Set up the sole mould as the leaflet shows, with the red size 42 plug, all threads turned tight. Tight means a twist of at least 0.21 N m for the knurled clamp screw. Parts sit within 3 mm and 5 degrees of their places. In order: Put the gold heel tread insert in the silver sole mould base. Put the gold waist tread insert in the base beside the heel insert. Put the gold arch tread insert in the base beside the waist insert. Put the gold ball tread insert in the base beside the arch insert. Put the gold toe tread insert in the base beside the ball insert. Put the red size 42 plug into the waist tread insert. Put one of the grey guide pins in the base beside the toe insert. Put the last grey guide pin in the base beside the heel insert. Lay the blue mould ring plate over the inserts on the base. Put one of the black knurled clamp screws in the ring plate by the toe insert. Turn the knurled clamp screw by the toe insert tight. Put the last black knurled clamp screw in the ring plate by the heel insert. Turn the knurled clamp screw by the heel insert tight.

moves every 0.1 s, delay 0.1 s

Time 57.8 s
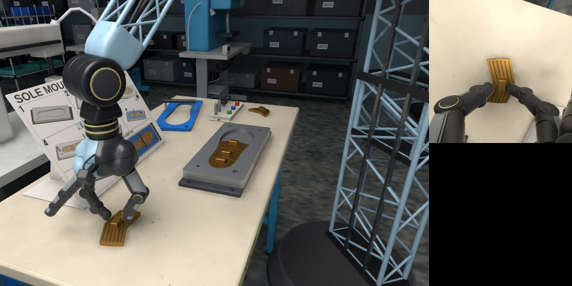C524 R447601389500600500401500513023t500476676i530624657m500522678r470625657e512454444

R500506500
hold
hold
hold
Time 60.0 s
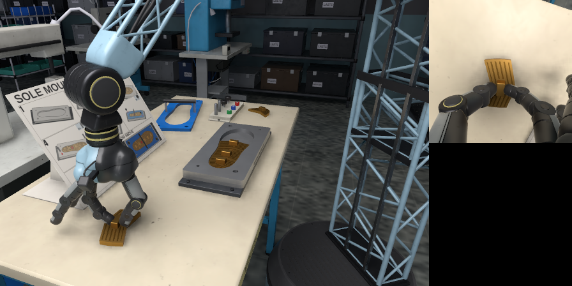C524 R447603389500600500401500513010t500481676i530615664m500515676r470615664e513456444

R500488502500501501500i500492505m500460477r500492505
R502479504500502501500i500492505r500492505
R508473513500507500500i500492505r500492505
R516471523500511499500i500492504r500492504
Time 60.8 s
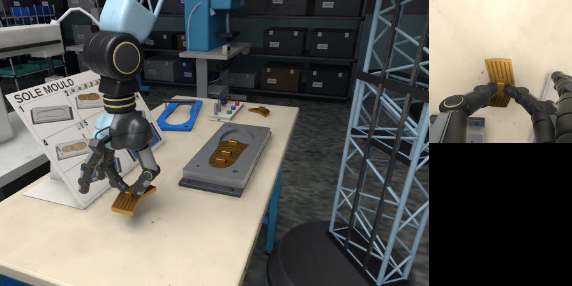C524 R457589403500600500407500537009t500482676i530596676m500515676r470597675e504422450

R535487551500525498500
R536490552501525498500
R536491552501526498500
R537493552501525498500
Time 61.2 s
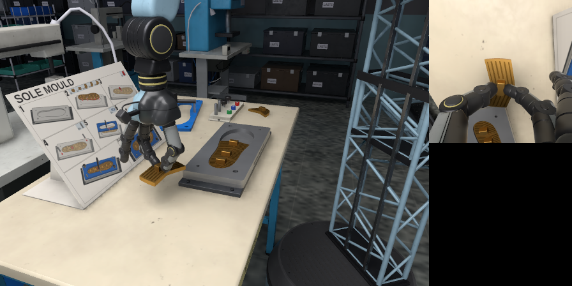C524 R471585423501600499425501566009t500483676i530595676m500515676r470594676e504407453

R537494552501525498500
R537495552501525498500
R536496552501526498500
R536498552501526498500
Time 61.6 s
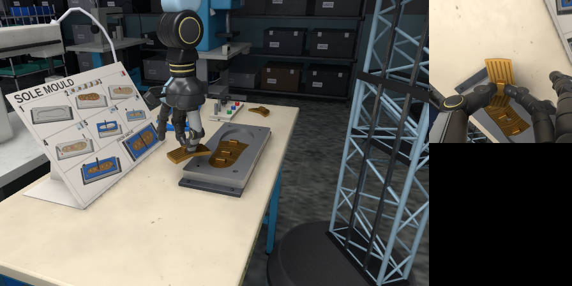C524 R486583444502600499453502588009t500483676i530595676m500515676r470594676e503399459

R536500552501525498500
R536500551501525498500
R537501552502525498500
R537503552502525498500
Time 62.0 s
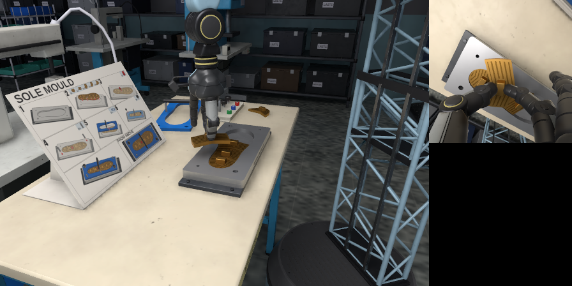C524 R498583462504600498483502598009t500483676i530595676m500515676r470594676e500398467

R536506551502525498500
R534509549501524498500e492514542
R531512543501521499500e493517542
R523516530501515499500e495522532
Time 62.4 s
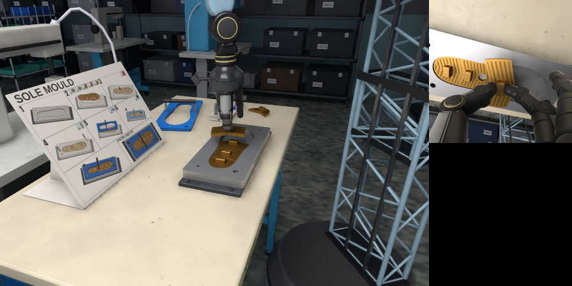C524 R514587485506600499521500598009t500483676i530595676m500515676r470594676e496404487

R513515517501509499500e497519519
R505509507e499512506
Re500502500
R500498500
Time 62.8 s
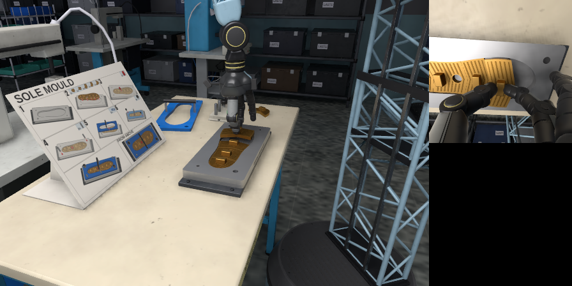C524 R518592491506600499532499595009t500483676i530595676m500515676r470594676e495408492

R501498500500500500500
hold
R501500499498500501500
R501503499496499502500
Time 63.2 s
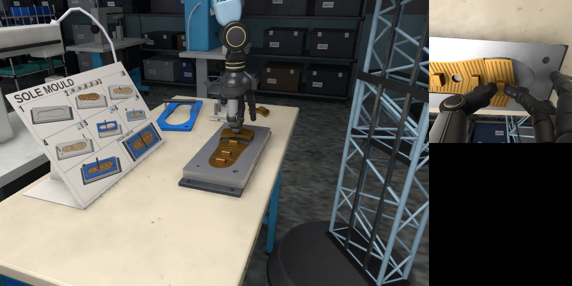C524 R519592491506600499532499595009t500483676i530595676m500515676r470594676e495409493

R502505500496499502500
R501505501
R499503500
hold
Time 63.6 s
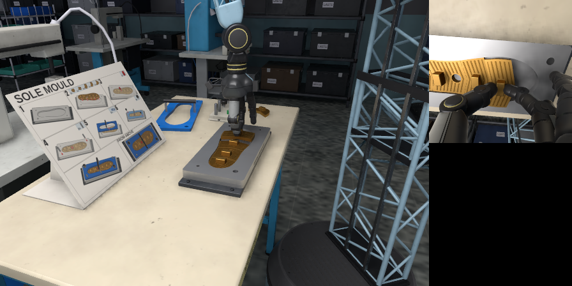C524 R519594491504600495531504595009t500483676i530595676m500515676r470594676e495411499

R499500500500500502500
R501500500501500505500
R502502499503500505500
R501503498504500502500
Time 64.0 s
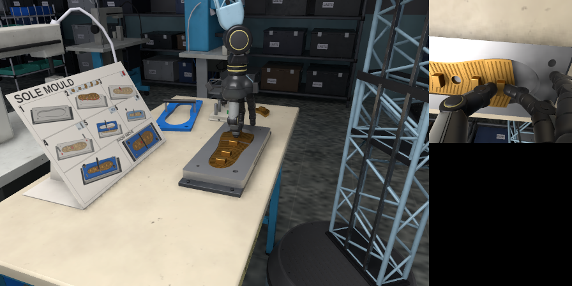C524 R519595491500600496531504595009t500483676i530595676m500515677r470594676e495413495

R500504498503500500500t500530483m500461478
R500503498502500499500
R500502499
R500501498501500500500
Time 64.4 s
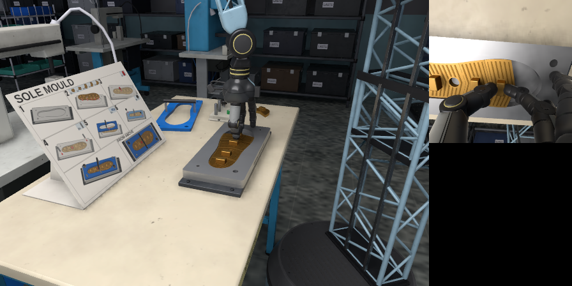C524 R519597490500600499531501595009t500483675i530595676m500515677r470594676e495414489

hold
hold
hold
R500500500t500520490m500473487
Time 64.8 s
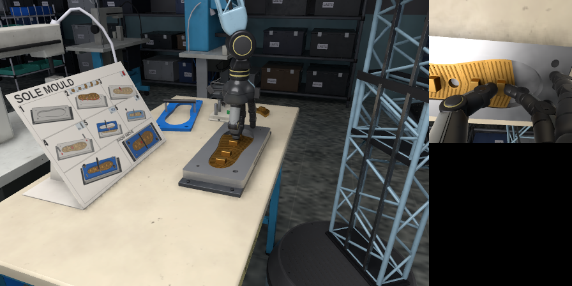C524 R519598490500600500531500595009t500483675i530595676m500515677r470594676e495415488

Rt500505498m500493498
R500500500t500499500m500499500
Rm500500499
Rt500499500
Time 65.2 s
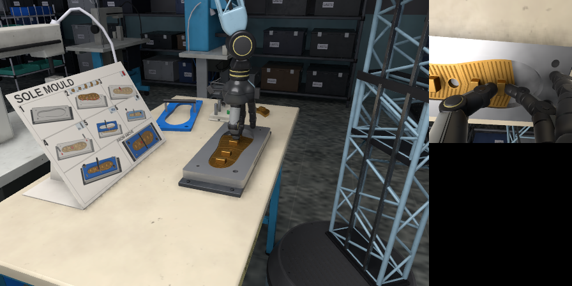C524 R519598490500600500531500595012t500482675i530595676m500517678r470594676e495415488

Rt500499500m500500499
Rt500495500i500504498m500502500r500504498
Rt500494500m500503500
Rt500494500
Rt500498500m500501500
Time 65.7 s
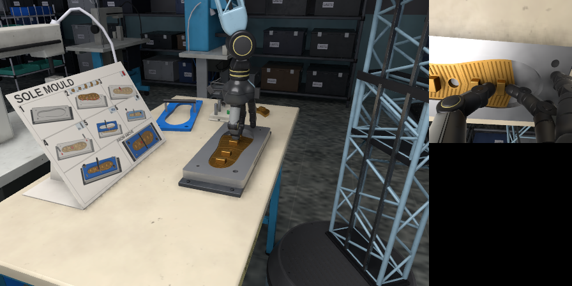C524 R519598490500600500531500595020t500477675i530598675m500520677r470597674e495415488

Rm500499500
Rm500499500
hold
R500499500t500501500
R501494501
R502484505500501501500i500508496m500501500r500508496
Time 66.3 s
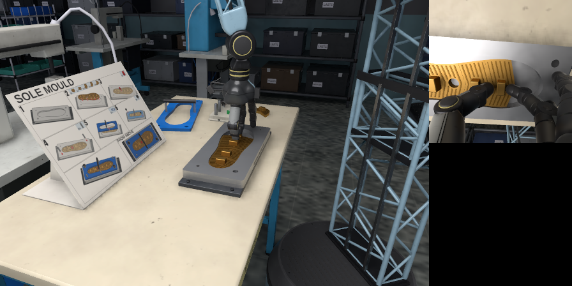C524 R519597490500600500531500595020t500476675i530599675m500520677r470598674e495414488

R505476513500502504500t500499500i500516491r500513493e501481509
R511477524500505511500i500516490m500502500r500519489
R515482532500506518500i500513490m500502501
R517486536500507521500i500510492r500511492
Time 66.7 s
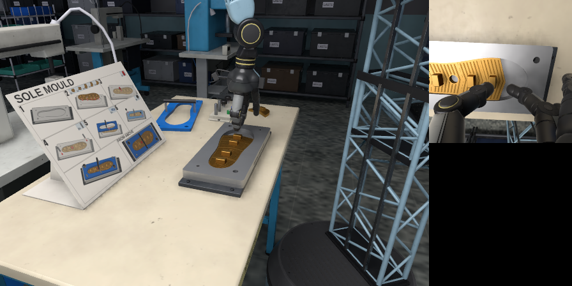C524 R522588498486599500536504593023t500476675i530615665m500522678r470616664e495410495

R515490534500507522500i500509493r500508494
R514494531501507522500r500506495e500539530
R514497530503506523500e501550522
R514497531504507523500i500501499e505557524
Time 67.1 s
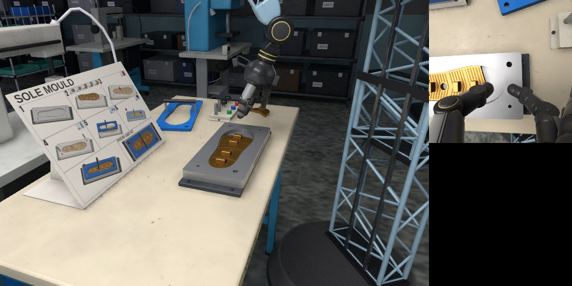C524 R526585511459591504541515590024t500475675i530624657m500523678r470624658e495423507

R517498537505508524500e508564529
R519498545506510524500e515570534
R522500551507511519500e517561537
R522500555506513511500e516538539
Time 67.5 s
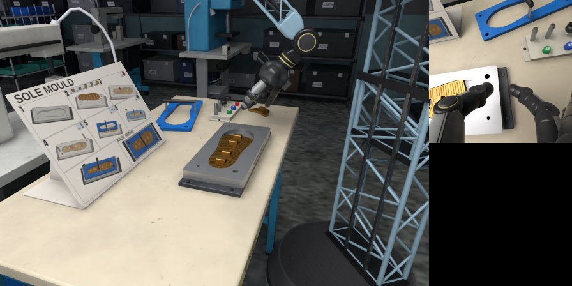C524 R533583528436575516547521586024t500475675i530625657m500523678r470624657e499446520

R520502557503513499500e510504539
R519503555498513488500e503472536
R516503551494512481500e499451531
R513503543491510478500e497445519
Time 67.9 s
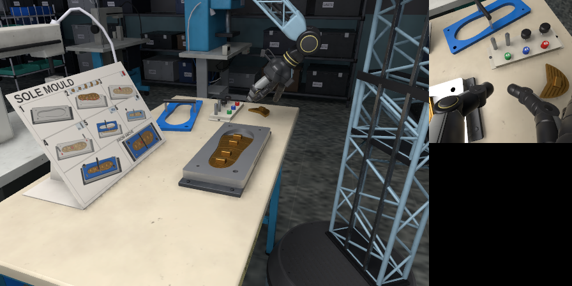C524 R540585550448582526563516576024t500475675i530625657m500523678r470624657e501440535

R511504537489508477500e500446518
R509505534488507478500e505450525
R509506533488506479500
R509507531489506481500
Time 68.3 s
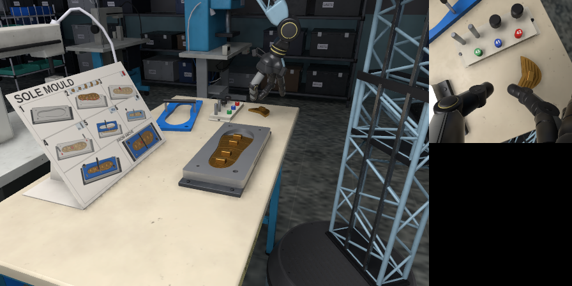C524 R545587564475595516573508567024t500475675i530625657m500523678r470624657e504422545

R508509529490505484500
R508511527490505486500
R508513527490505487500
R506516524493504490500e530498546
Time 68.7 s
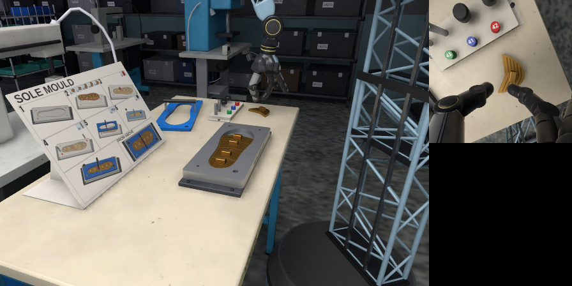C524 R549592574494600504579502561024t500475675i530625657m500523678r470624657e514414566

R505520517495502494500e522510532
R502515507e512511517
Re506505508
R500500501
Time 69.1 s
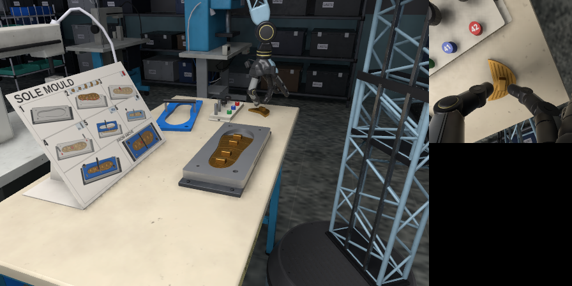C524 R550597579500600500580500559024t500475675i530625657m500523678r470624657e520416574

hold
hold
R503507499500501500500
R505514498
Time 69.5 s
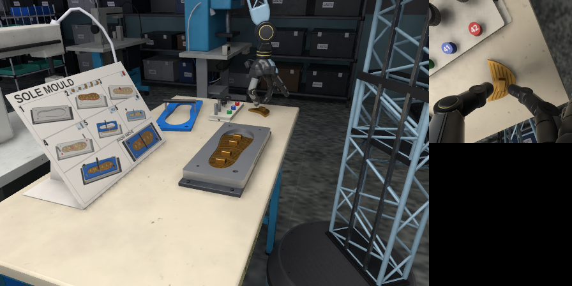C524 R550598579500600500581500559024t500475675i530625657m500523678r470624657e520417575

R505516498
R501512500
hold
R500502500
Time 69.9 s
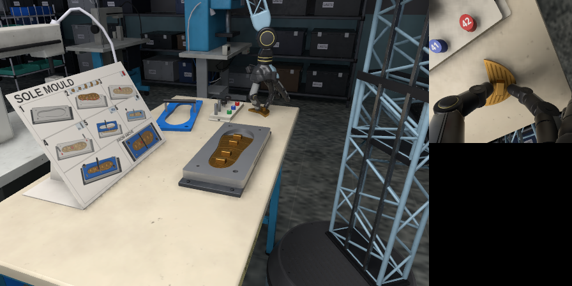C524 R552603579500600500581500559024t500475675i530625657m500523678r470624657e521422575

hold
hold
Rt500501500m500498500
Rt500504500m500495500
hold
